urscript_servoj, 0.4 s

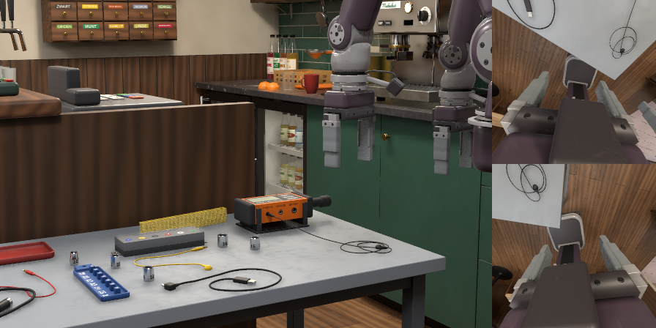R joints -11 17 29 124 0 10 11, 322 -138 178, 0 0 -100, 0 -100 0, 94. L joints -9 19 21 113 0 27 9, 390 137 222, 0 0 -100, 0 -100 0, 94. Torso joints 799. Base. Camera -429 1323 455, 66 -73 -17, -74 -67 -1
servoj([-0.1937, 0.2889, 0.5012, 2.1697, -0.0004, 0.1813, 0.1942]) # right
rq_move(0) # right
servoj([-0.1557, 0.3332, 0.3634, 1.9784, -0.0002, 0.4661, 0.1558]) # left
rq_move(0) # left
set_torso([0.799])
set_base([0.000, 0.000, 0.0000])

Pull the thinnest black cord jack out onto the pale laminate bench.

servoj([-0.1985, 0.2923, 0.4989, 2.1649, -0.0036, 0.1877, 0.2020]) # right
servoj([-0.1502, 0.3373, 0.3626, 1.9743, 0.0034, 0.4690, 0.1472]) # left
set_base([0.005, 0.007, -0.0200])
